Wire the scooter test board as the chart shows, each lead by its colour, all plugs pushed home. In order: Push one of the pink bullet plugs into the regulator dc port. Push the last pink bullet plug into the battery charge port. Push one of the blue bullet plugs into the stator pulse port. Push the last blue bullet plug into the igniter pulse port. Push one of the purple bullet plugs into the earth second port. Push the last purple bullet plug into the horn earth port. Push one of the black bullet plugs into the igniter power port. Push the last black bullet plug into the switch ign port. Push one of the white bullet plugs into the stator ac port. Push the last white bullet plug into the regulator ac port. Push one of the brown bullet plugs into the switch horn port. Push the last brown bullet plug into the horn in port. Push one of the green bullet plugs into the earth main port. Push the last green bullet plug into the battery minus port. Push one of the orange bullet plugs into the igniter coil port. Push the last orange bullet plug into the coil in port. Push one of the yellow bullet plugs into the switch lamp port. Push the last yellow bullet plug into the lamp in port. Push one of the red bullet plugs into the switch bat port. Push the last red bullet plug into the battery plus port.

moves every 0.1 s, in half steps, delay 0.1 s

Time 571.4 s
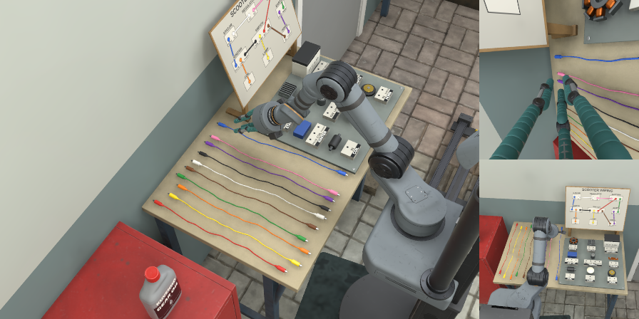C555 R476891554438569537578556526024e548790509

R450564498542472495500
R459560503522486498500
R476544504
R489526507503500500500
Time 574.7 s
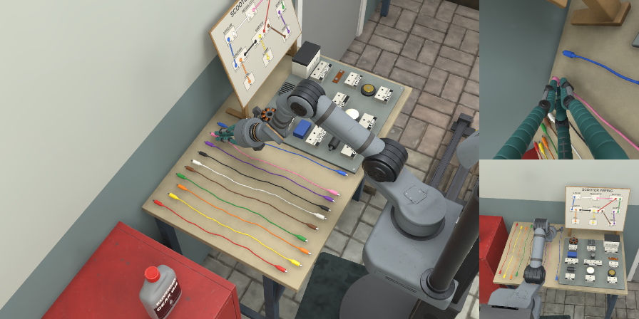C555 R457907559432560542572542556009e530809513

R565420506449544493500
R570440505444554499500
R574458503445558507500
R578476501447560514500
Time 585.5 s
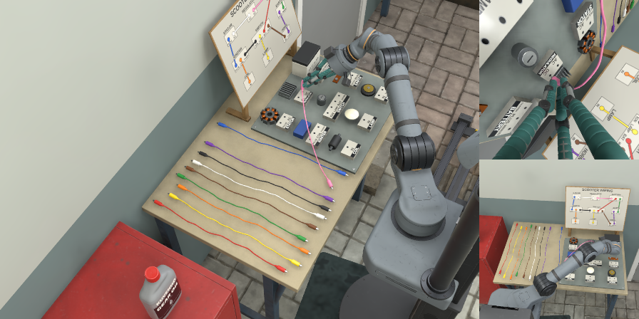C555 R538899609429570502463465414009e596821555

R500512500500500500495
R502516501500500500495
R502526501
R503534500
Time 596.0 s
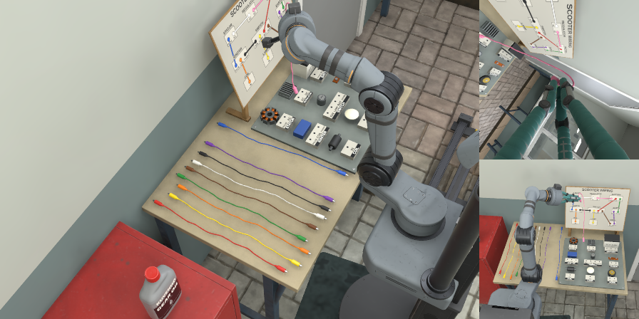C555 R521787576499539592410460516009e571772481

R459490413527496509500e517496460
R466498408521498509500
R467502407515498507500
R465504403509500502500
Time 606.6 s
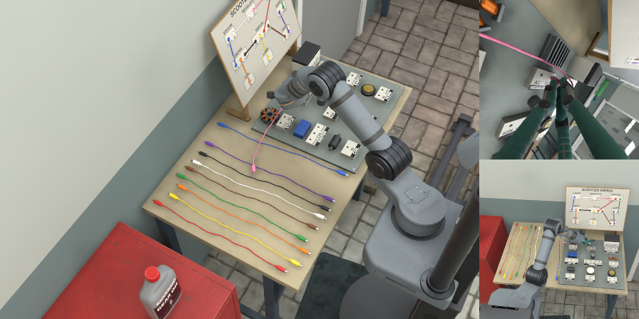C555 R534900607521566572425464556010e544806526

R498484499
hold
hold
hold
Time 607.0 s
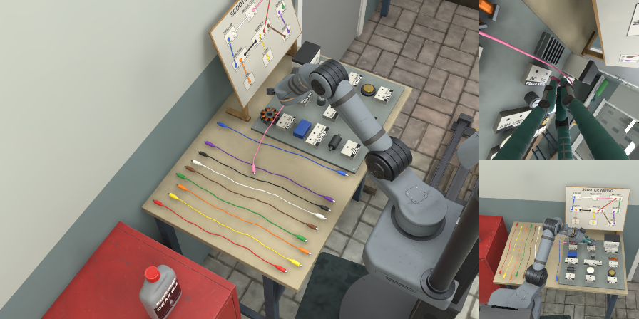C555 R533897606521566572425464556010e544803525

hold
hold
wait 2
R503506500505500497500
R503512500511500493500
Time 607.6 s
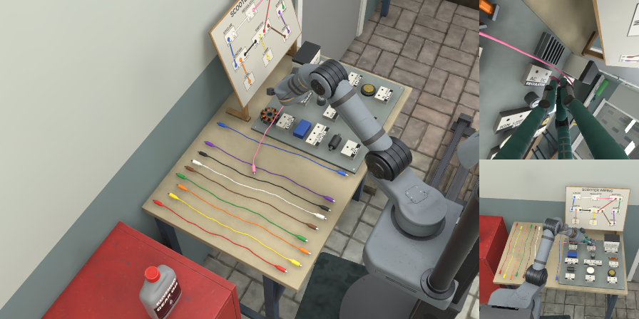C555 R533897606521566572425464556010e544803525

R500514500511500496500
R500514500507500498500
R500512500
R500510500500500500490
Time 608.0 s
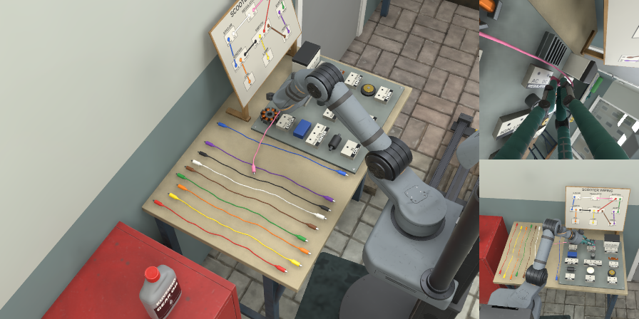C555 R534899606523561576424463553010e542807525

R500512500
R500518500
R500526500
R500530497
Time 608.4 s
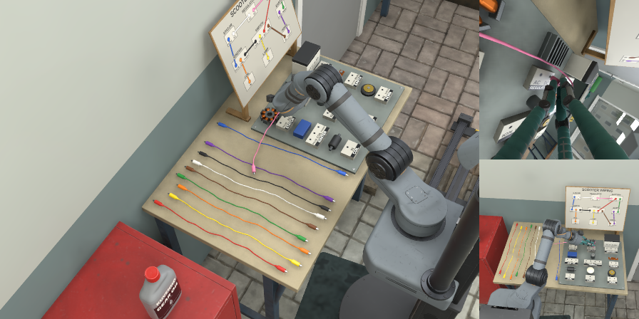C555 R534901606523560577424462553009e541809526

R500532497496500499500
R501528498
hold
R503526500
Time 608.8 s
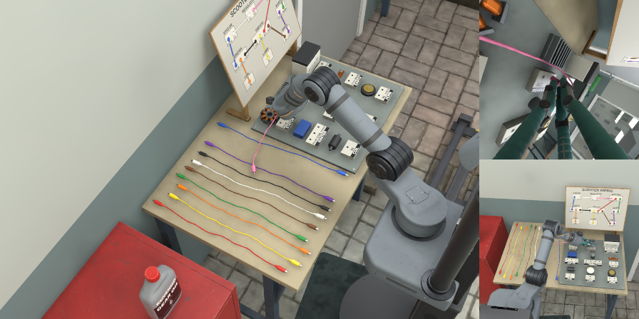C555 R533903606524558578424461553009e539811526

R503516500
R504506501
R504504501
hold
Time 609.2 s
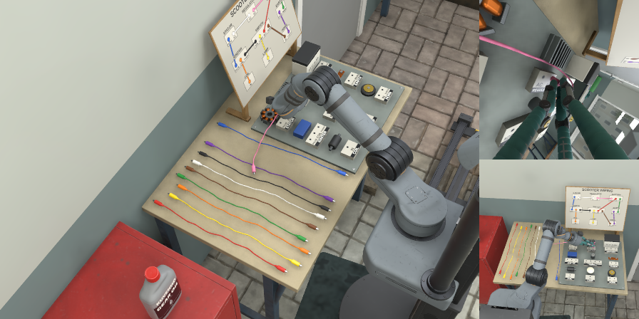C555 R533903606524559577424462553008e540810526

hold
hold
hold
R500500500500500500500
hold
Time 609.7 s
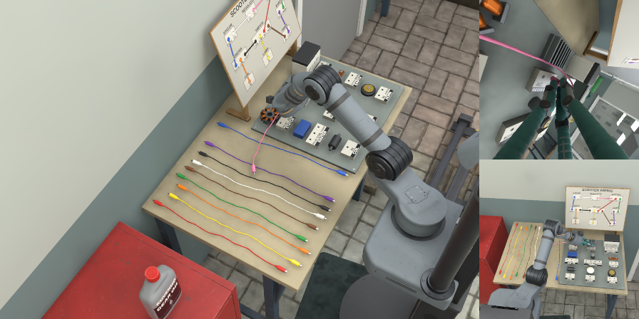C555 R533902606523560576424462553008e540810526

hold
hold
R500500500500500500510
hold
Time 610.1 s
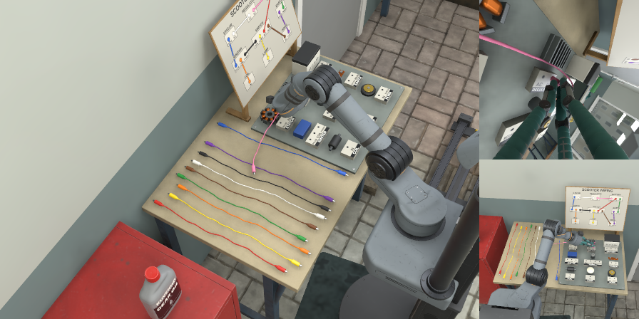C555 R533902606523560576424462553008e540810526

hold
hold
hold
hold
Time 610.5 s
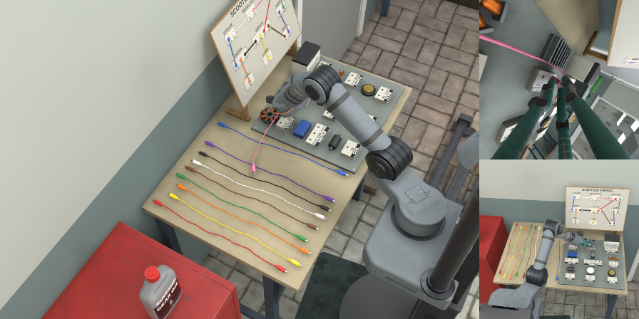C555 R533902606523560576424462553019e540810526

hold
hold
hold
hold
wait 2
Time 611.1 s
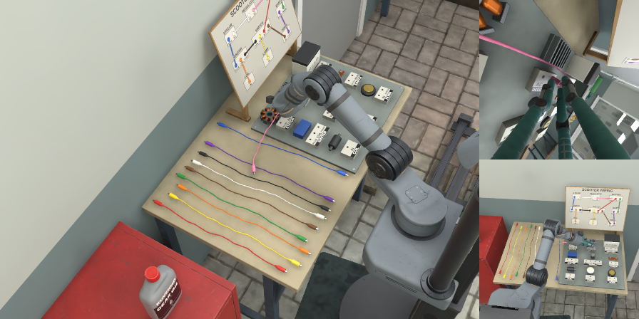C555 R533902606523560576424462553018e540810526

R499494492
R496486479
R484466459499502502500
R475446444496504505495
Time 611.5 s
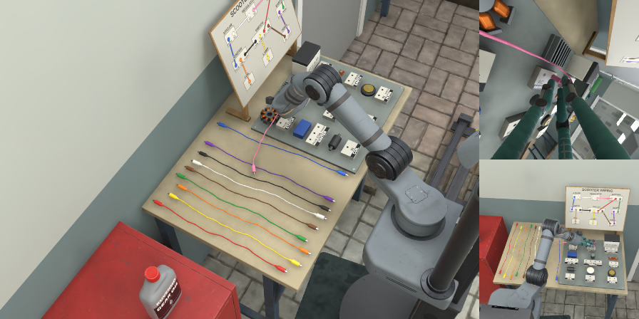C555 R533900603523561576424462553018e540808524

R467430435491508518500
R461426433485512532500
R457438435479518539500
R453456437475522544500
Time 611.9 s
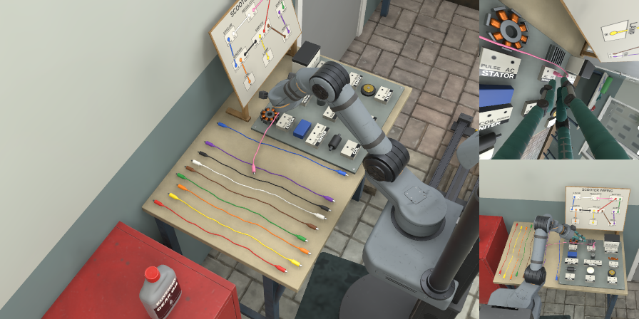C555 R526887591518568571433456559014e543794513

R451472437471526546500
R449480436469526545500
R449488436469528542500
R450494434467530541500
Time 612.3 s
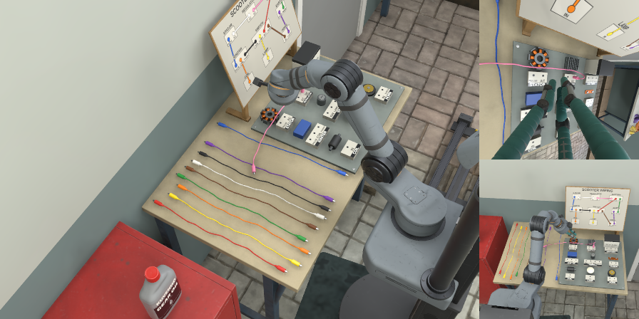C555 R514879575502585552465452580014e550784505

R450504434464530538500
R452510438463530537500
R455520441460532534500
R457530442459532531500
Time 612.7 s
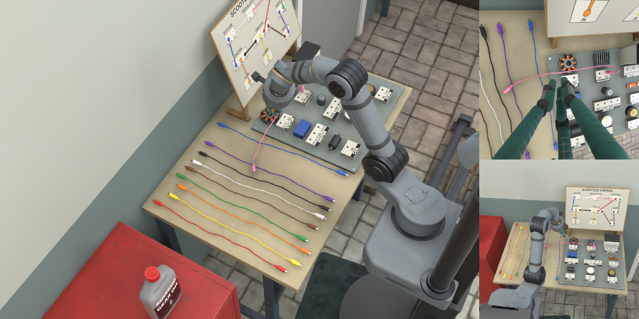C555 R505880562489594533493466594014e553783505

R457542448457532527500
R461552453457532525500
R460566457460530521500
R459576462465524518500
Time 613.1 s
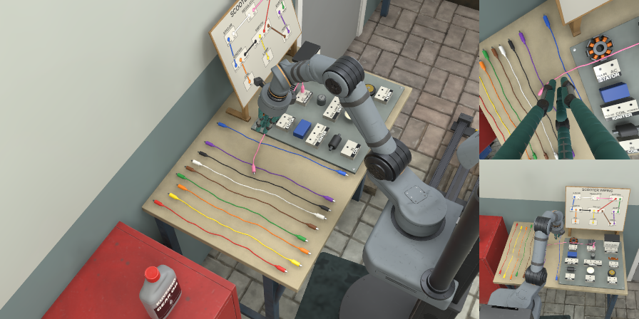C555 R495891549473596506524501597014e552787511

R458570476477516512500
R462556493489508507500
R472538500
R482522506
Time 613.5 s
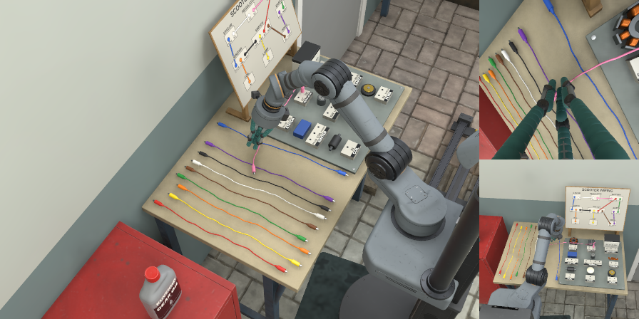C555 R486904545467594495532517593014e545796518

R491510508
hold
hold
hold
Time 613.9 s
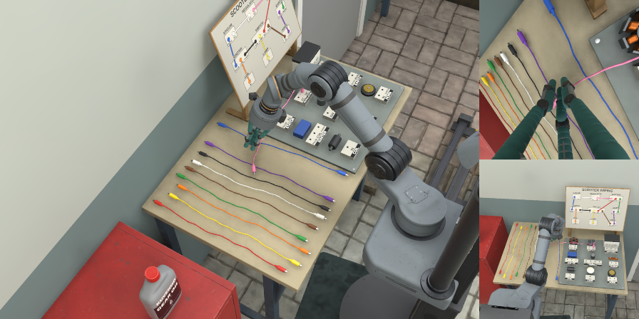C555 R485906546466594495533517593013e543799519

R507508508
R513516516
R516524518
R513526516
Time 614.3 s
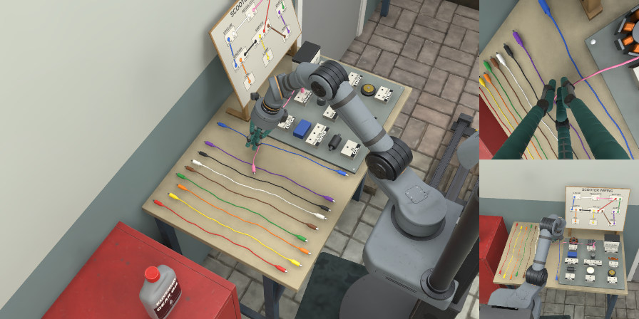C555 R486908547466594495532517593014e544800520

R508522509498500499500
R502516504
R502512501
R503510500
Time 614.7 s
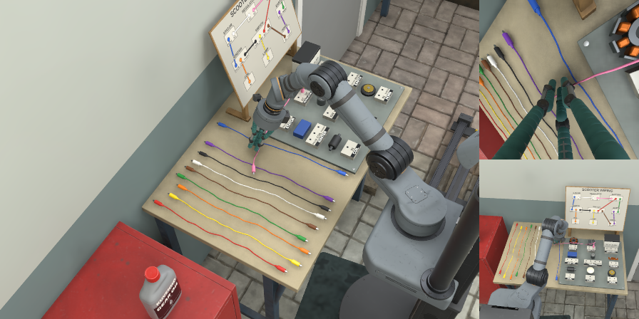C555 R488913550467594494533517593014e544803523

R511506493
R520506488
R528506487
R534504484
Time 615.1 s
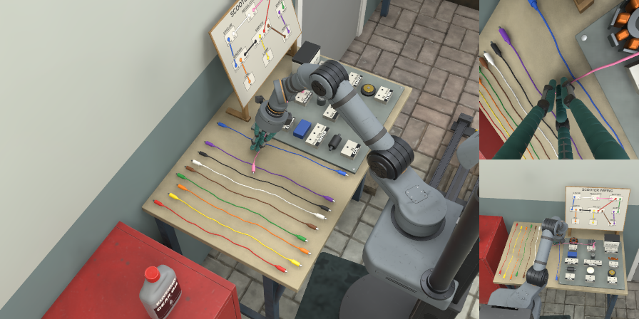C555 R490914548466594494533517593012e544803523

R535502479500500500500
R533502478e527486496
R533502478
R535502479
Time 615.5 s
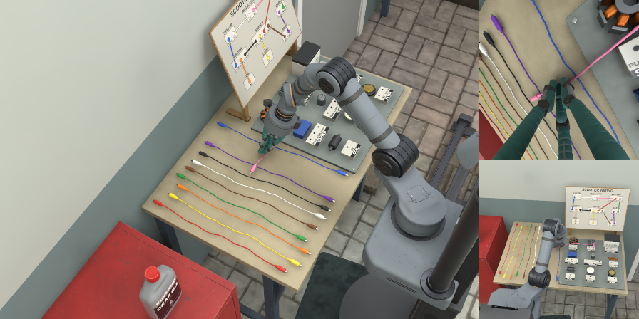C555 R498914544466594495533517593012e549799522

R533502481
R532502479
R533502481
R533502481
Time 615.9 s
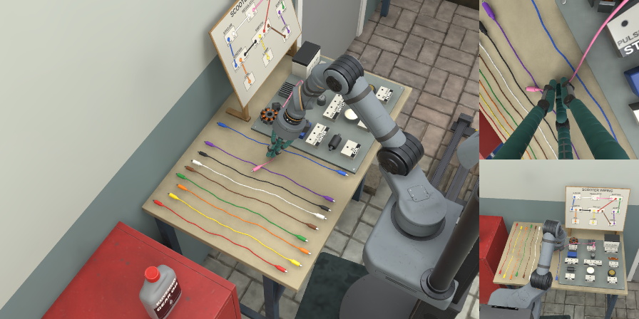C555 R505914539466594495533517593012e554796521

R529502483
R523498485
R509486492
R497470500
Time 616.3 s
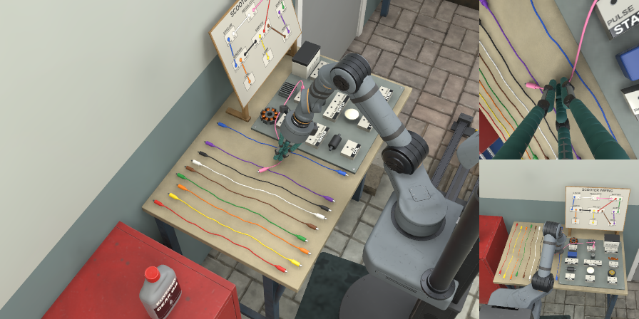C555 R510913536466594495533517593012e558794520

R495462503
R495464503
R496478502
hold
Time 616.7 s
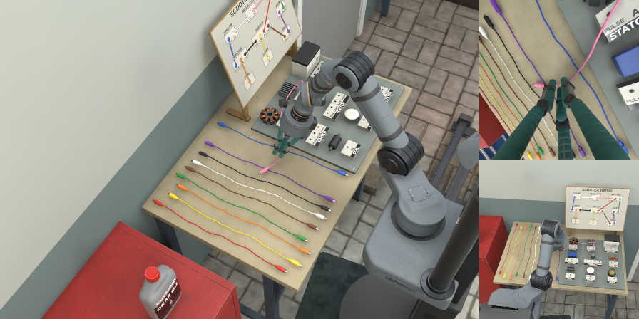C555 R509906537466594494533517593014e560789517

hold
R500500500
hold
hold
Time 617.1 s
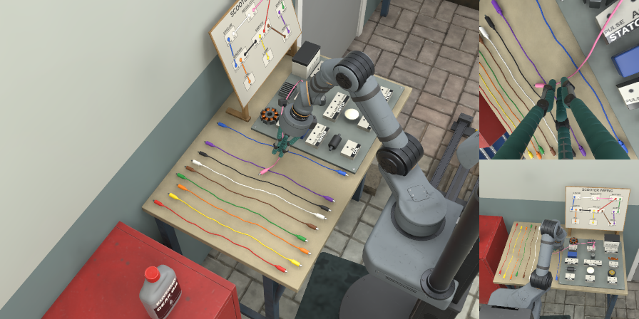C555 R509906537466594494533517593013e560789517

hold
hold
hold
R489500491500496500514
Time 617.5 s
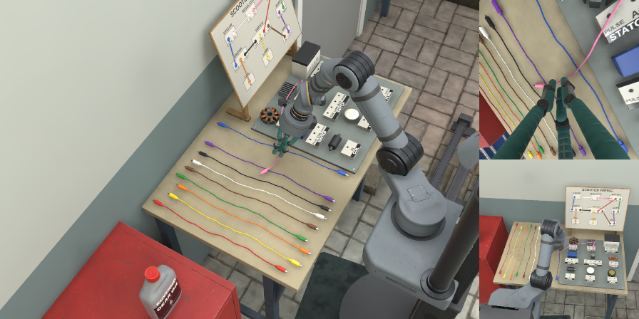C555 R509906537466594494533517593014e560789517

R478500480500490500500
R465502467499472502500
R457504458498456506500
R454510455497448507500
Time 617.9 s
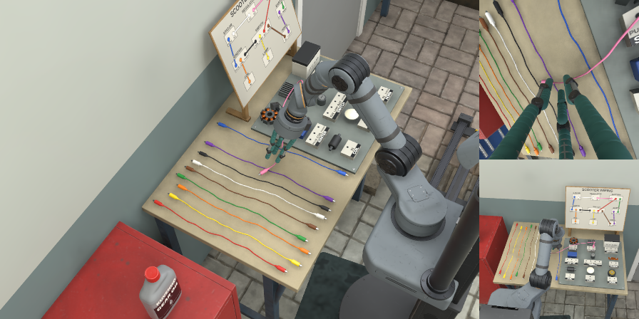C555 R504906531467594489518518597028e557790516

R457514458497450510500
R468522469497468507500
R481526482499486504500
R491522492
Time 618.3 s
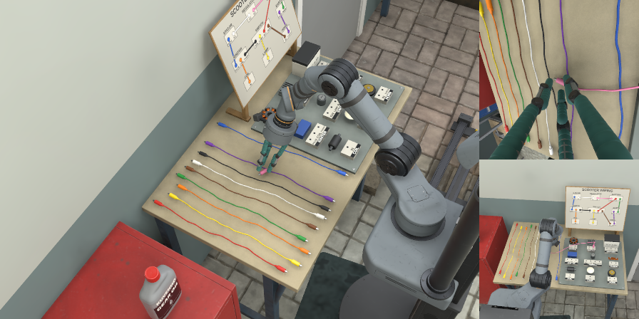C555 R496909524468592477489520597028e550796518

R497516497
R498512499
R500510500
R506510505
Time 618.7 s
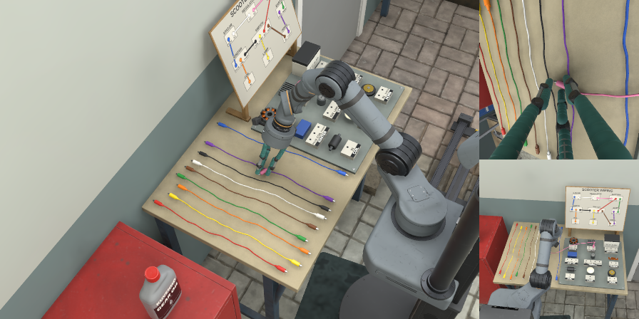C555 R495913523467591477487520597027e548798518

R515508510
R526508516
R533506519
R531504519
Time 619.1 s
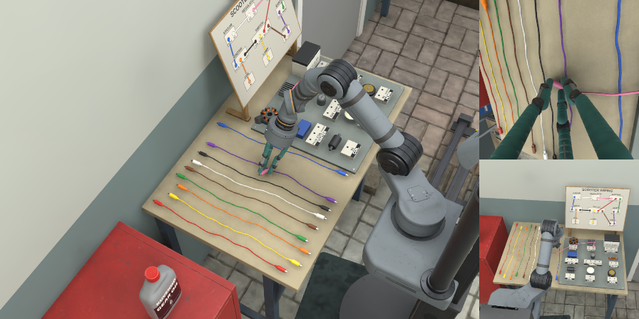C555 R498913525466591477487520597026e550799520

R526502519
R517494514499500502500
R508486506496500505496
R505482504489500514500
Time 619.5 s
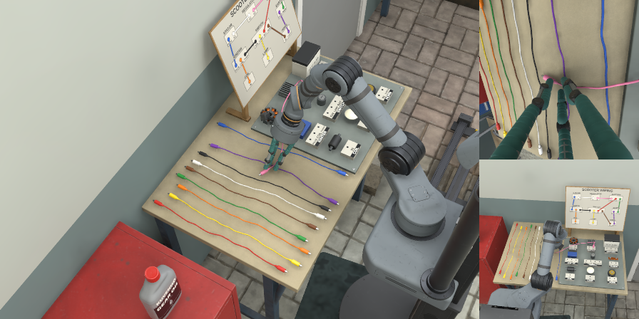C555 R502912528465591476487521597027e554798522

R507484503481500523500
R509486508479500529500
R510486510478500531500
R508486509480500528500
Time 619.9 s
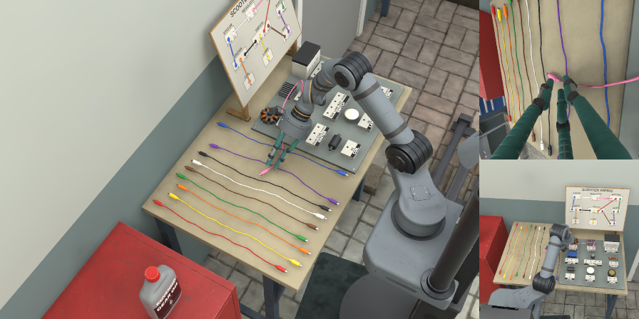C555 R504909529451580465482530594024e561801529

R508488509487500520500
R505494507493502512500
hold
hold
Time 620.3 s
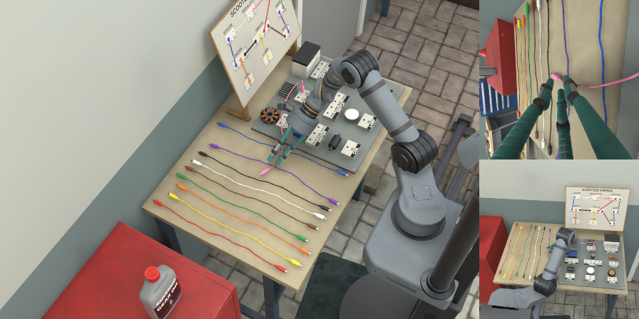C555 R505907530441570459479535591024e567806535

hold
R493506489e497506495
R484510482498500499500e486506492
R479516478e481512492
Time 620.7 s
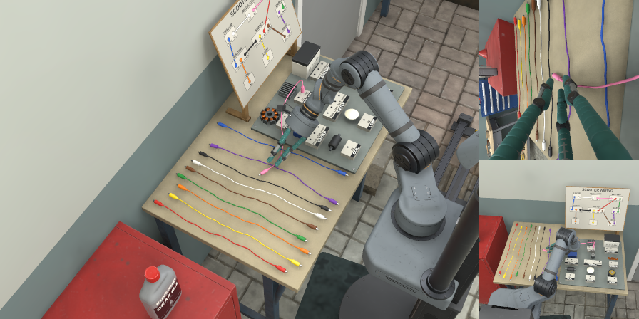C555 R504908530441569459479536591024e567806535

R478522480
R486520486
R492512494
R497508497
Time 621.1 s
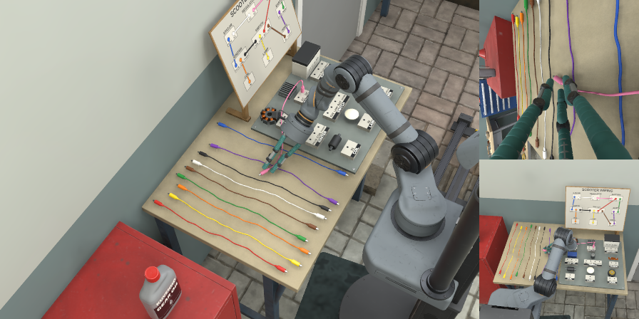C555 R500912525441570458479536591024e563809534

R498508499501500498497
R500508500
R500508500
hold
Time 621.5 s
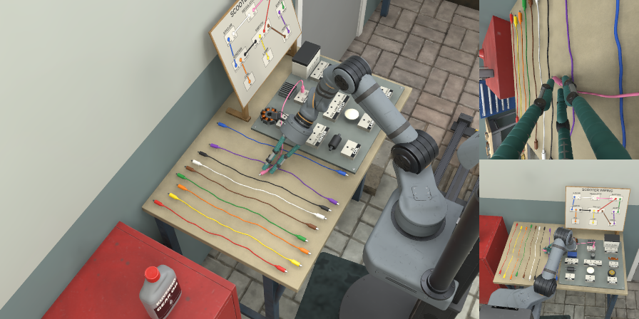C555 R500913525442570459479536591021e562810534

R500508500500500500490
R500508500500500500490
R498508499500500500491
hold
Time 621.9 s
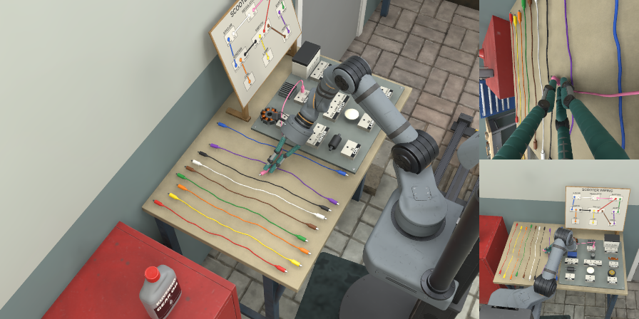C555 R500914525441570459479536591011e562811534

hold
R498502499500500500497
hold
hold
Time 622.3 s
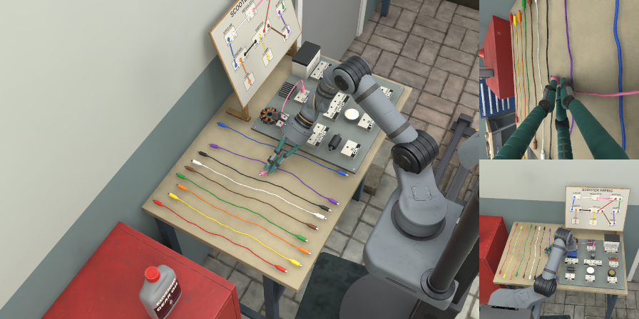C555 R500914525441569459479536591009e562811534

hold
R500488500
R500470503
R504440514504498501500
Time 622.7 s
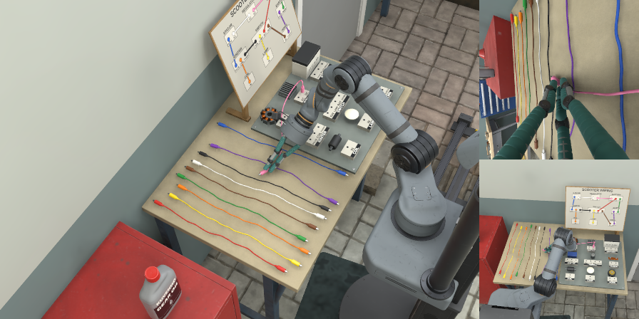C555 R500912525441570459479536591009e563810534

R513416526510494503500
R523404544521488509500
R531404561533480514500
R536418573543474517500
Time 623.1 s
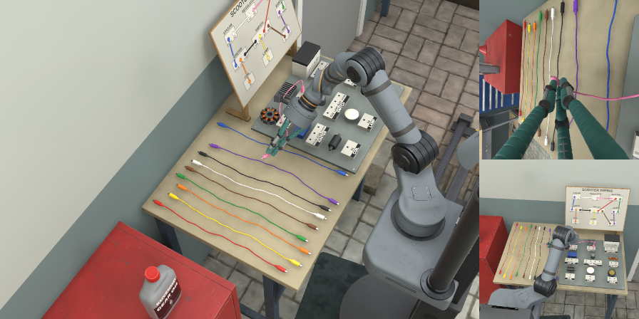C555 R504894533440572464472523593009e570798530

R538434577550468517500
R540452584556466517500
R542468588557466515500
R545480590557466512500
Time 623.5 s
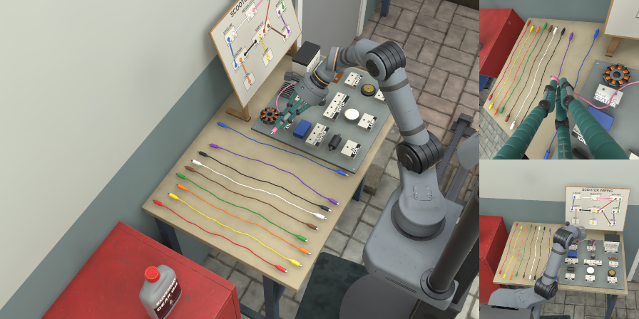C555 R512881550438576479450483585009e582789526

R546488593558466511500
R544496595559464506500e541512515
R544500595559464504500
R544504595558466501500
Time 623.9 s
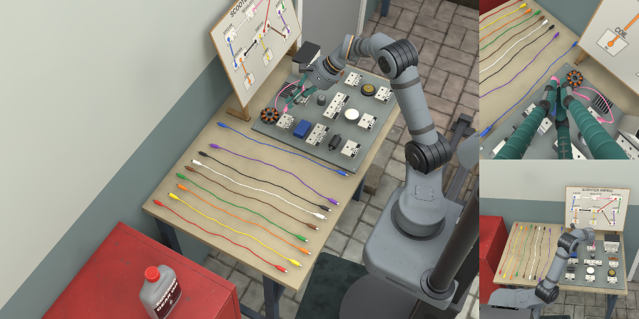C555 R522878570437578495432448552009e591790529

R544504595558466498500
R543504596558466495500
R545504598559466494500
R546504599560466489500
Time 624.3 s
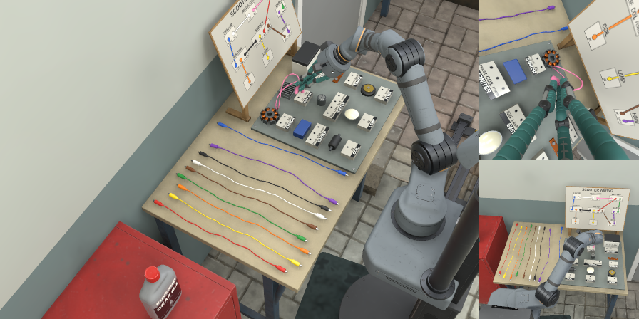C555 R532879592438577512423437506009e598794533

R546502599560468486500
R545502600555468485500
R545506603551470485500
R545522603543476485500
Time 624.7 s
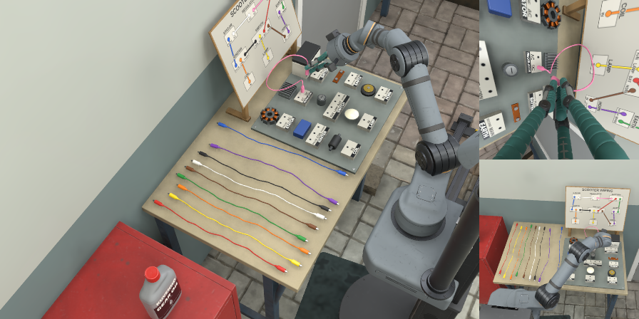C555 R541880610440575527421449466009e603801539

R540538594533484488500
R524552560521492494500
R508558525510498498500
R502548504
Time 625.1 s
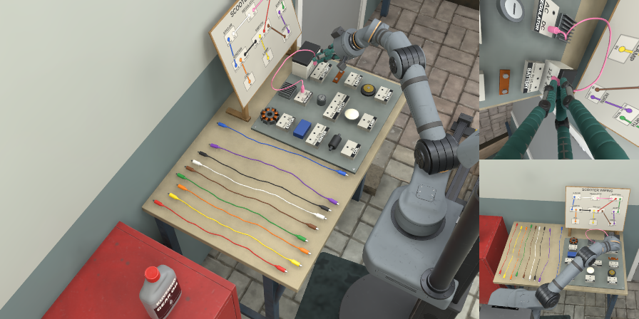C555 R550889630442573536424468444009e605814548

R498530499
R498516499
hold
hold
